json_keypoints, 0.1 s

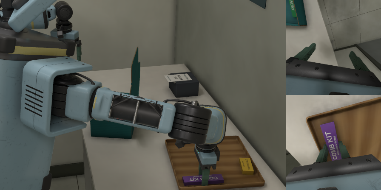R 442 -449 16, 0 0 -100, 68 73 0, 34. L 560 358 209, -1 1 -100, -42 91 1, 110. Base. Camera -653 -1102 937, 69 58 -44, 65 -76 1
{"right": {"points": [442.2, -448.6, 136.1, 423.3, -468.6, 16.2, 460.1, -429.0, 15.9]}, "left": {"points": [560.8, 357.1, 329.4, 532.9, 416.9, 210.0, 587.2, 298.8, 208.9]}, "base": [0.0, 0.0, 0.000]}

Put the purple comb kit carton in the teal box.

{"right": {"points": [442.1, -443.5, 154.0, 423.4, -463.8, 34.4, 458.6, -425.3, 33.7]}, "left": {"points": [560.8, 357.0, 329.7, 533.0, 416.9, 210.3, 587.3, 298.8, 209.2]}, "base": [0.0, 0.2, 0.000]}
